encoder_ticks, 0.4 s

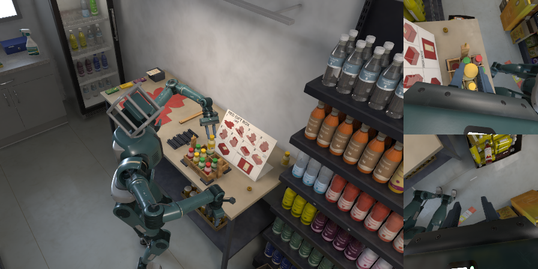R joints 123 65 -124 102 -78 84 9, 440 -358 1023, 0 0 -100, 40 -92 0, 48. L joints 116 63 -104 112 -59 60 -28, 446 162 1115, 18 -59 -79, -96 -29 0, 28. Torso joints 414. Base. Camera 333 -1236 2331, 3 76 -65, 100 -1 3
3449,2787,636,3214,1165,3002,2152,48,3364,2760,865,3324,1380,2729,1724,28,414,0,0,2048

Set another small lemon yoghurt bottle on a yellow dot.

3450,2788,636,3214,1165,3003,2152,48,3281,2750,818,3340,1366,2655,1611,26,413,0,0,2048
